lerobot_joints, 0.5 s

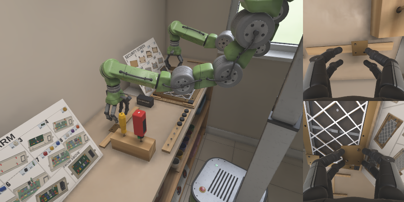R joints -9 7 71 26 47 -131 34, 573 -117 131, 0 0 -100, 92 39 0, 42, tips 18 -29 146, 18 29 146, -18 29 146, -18 -31 147. L joints 29 17 45 42 133 131 20, 536 450 86, 0 -1 -100, -12 99 -1, 55, tips 18 35 146, 18 -35 146, -18 -35 146, -18 36 147. Torso joints 785. Base. Camera -66 928 676, 52 -64 -56, -79 -61 -3
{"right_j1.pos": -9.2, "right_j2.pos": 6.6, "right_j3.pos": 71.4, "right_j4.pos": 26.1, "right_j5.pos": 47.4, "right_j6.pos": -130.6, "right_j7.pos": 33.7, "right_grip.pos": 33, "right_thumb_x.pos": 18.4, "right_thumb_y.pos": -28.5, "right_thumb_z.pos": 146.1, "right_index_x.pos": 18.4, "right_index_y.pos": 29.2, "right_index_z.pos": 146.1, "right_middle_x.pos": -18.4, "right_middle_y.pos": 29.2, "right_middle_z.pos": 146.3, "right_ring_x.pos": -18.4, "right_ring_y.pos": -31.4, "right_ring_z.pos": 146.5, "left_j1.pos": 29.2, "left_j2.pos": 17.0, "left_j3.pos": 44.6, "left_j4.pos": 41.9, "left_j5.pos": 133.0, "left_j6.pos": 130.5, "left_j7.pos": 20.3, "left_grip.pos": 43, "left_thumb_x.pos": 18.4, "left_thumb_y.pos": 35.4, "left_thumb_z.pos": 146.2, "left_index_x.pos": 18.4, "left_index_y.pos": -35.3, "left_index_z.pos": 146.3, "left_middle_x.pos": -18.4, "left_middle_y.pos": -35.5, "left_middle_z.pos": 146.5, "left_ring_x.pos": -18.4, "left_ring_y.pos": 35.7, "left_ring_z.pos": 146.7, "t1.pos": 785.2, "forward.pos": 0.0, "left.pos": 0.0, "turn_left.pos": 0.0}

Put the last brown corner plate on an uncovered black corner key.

{"right_j1.pos": -9.2, "right_j2.pos": 6.5, "right_j3.pos": 72.6, "right_j4.pos": 24.8, "right_j5.pos": 47.2, "right_j6.pos": -130.4, "right_j7.pos": 33.5, "right_grip.pos": 21, "right_thumb_x.pos": 18.4, "right_thumb_y.pos": -15.1, "right_thumb_z.pos": 142.1, "right_index_x.pos": 18.4, "right_index_y.pos": 7.7, "right_index_z.pos": 139.6, "right_middle_x.pos": -18.4, "right_middle_y.pos": 7.2, "right_middle_z.pos": 139.3, "right_ring_x.pos": -18.4, "right_ring_y.pos": -6.9, "right_ring_z.pos": 139.4, "left_j1.pos": 31.4, "left_j2.pos": 20.3, "left_j3.pos": 40.3, "left_j4.pos": 40.7, "left_j5.pos": 135.7, "left_j6.pos": 125.9, "left_j7.pos": 26.5, "left_grip.pos": 44, "left_thumb_x.pos": 18.4, "left_thumb_y.pos": 35.3, "left_thumb_z.pos": 146.6, "left_index_x.pos": 18.4, "left_index_y.pos": -35.0, "left_index_z.pos": 146.4, "left_middle_x.pos": -18.4, "left_middle_y.pos": -35.1, "left_middle_z.pos": 146.6, "left_ring_x.pos": -18.4, "left_ring_y.pos": 36.0, "left_ring_z.pos": 146.8, "t1.pos": 782.9, "forward.pos": -0.1, "left.pos": 0.0, "turn_left.pos": 0.0}
